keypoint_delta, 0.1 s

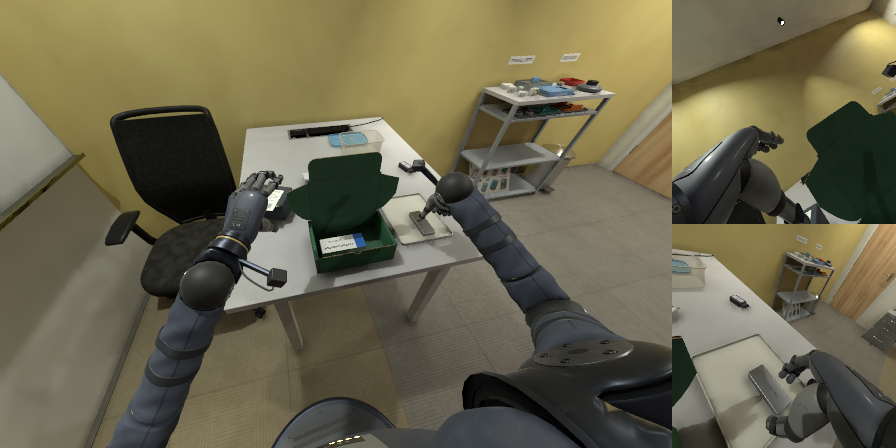R 287 473 523, -20 95 22, 75 0 66, 54, tips 15 12 125, 24 82 126, 7 82 125, -10 41 65, -22 39 59. L -137 327 391, 17 53 83, -11 85 -52, 96, tips 15 12 123, 21 -106 124, 4 -106 125, -13 -107 122, -28 -104 102. Camera 1304, 0 71 71, 100 0 0

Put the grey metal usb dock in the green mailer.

R503508508498500505516501496t500498500i500502500m500502500r500499501l500500500 L500500500
